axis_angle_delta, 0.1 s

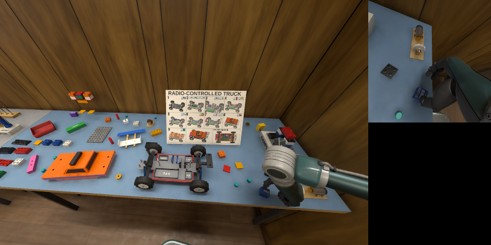R 378 -292 878, 14 9 -99, -24 -96 -12, 47, tips 15 16 124, 24 78 125, 6 78 125, -10 40 66, -22 39 60. Base. Camera 134 13 1393, 72 16 -67, 21 -98 0

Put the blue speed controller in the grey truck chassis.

position: 0.1 1.5 -0.5; rotation: 0.24 0.14 -0.96 0.3; gripper: 4.8; thumb: 0.0 0.0 0.0; index: 0.0 0.0 0.0; middle: 0.0 0.0 0.0; ring: 0.0 0.0 -0.1; little: 0.1 0.0 -0.1
base: 0.0 0.0 0.0
